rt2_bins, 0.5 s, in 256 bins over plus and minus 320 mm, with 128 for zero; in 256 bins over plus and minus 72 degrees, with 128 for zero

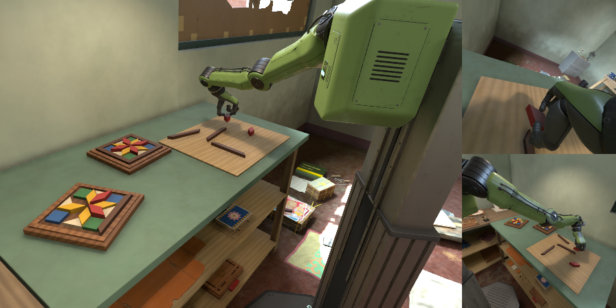R 366 -648 72, -1 -3 -100, -88 -47 2, 13, tips 18 27 107, 18 65 108, 6 45 64, -11 42 57. Base. Camera 302 662 572, 2 -88 -47, -99 -7 9

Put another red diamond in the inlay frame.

0 127 133 127 126 129 120 255 128 128 128 128 128 128 128 128 128 128 128 128 128 128 128
